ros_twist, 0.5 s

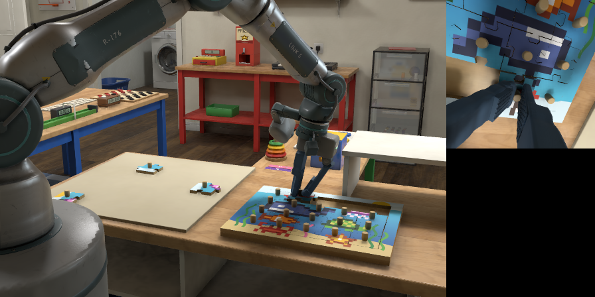R 639 -234 37, -2 18 -98, -10 98 18, 9. Base. Camera -434 -660 461, 83 49 -27, 50 -86 0

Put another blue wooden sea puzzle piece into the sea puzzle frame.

twist: {linear: {x: 0.000, y: 0.002, z: -0.012}, angular: {x: 0.00, y: 0.00, z: 0.02}}
gripper: {position: 0.000}
cmd_vel: {linear: {x: 0.000, y: 0.000}, angular: {z: 0.000}}
